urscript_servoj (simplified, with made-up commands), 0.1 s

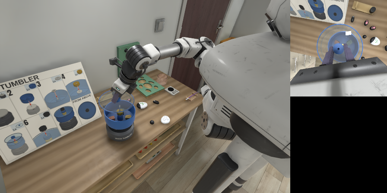R joints 33 106 -69 134 -86 84 67, 555 249 235, 31 25 -92, 62 -78 0, 32. Torso joints 594. Base. Camera 58 410 671, 66 -40 -63, -46 -89 8
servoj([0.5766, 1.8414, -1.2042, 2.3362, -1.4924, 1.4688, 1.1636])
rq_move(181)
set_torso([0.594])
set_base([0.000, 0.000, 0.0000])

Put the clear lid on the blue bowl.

servoj([0.6086, 1.8247, -1.2291, 2.3658, -1.5177, 1.4601, 1.1725])
rq_move(255)
set_base([0.000, 0.000, 0.0002])
